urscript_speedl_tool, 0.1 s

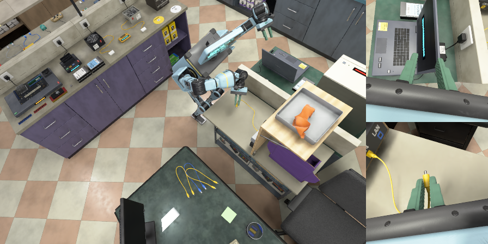R 190 1431 859, -15 75 -65, -97 1 23, 12. L 458 1273 1314, 35 74 -57, -86 1 -51, 34. Base. Camera 1677, -13 88 45, 99 14 0

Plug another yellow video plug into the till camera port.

speedl(in_tool([0.049, -0.113, -0.053, 0.66, 0.00, -0.75]), a=5) # right
rq_move(255) # right
speedl(in_tool([0.000, 0.000, 0.000, 0.00, 0.00, 0.00]), a=5) # left
rq_move(175) # left
set_base([0.000, 0.000, 0.00])
